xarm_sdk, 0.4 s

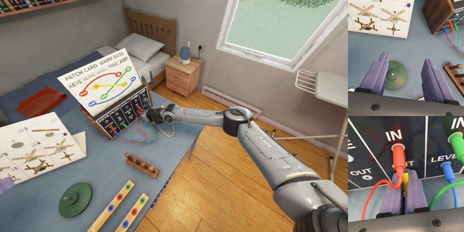R 749 -90 56, 77 29 -56, 35 -94 0, 11. L 458 328 354, 64 -8 -77, -12 -99 1, 50. Base. Camera 223 -36 688, 51 -29 -81, -49 -87 0
right.set_servo_cartesian([749.0, -89.5, 56.0, 179.6, -55.6, 21.1])
right.set_gripper_position(95)
left.set_servo_cartesian([458.1, 328.0, 354.5, 179.6, -39.8, -6.5])
left.set_gripper_position(454)
base.move(0.0, 0.0, 0.0)

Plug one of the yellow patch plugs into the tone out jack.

right.set_servo_cartesian([767.5, -83.7, 60.0, 179.6, -56.2, 20.8])
right.set_gripper_position(1)
left.set_servo_cartesian([459.3, 328.3, 355.4, 179.6, -39.9, -6.5])
base.move(-0.1, 0.0, 0.0)
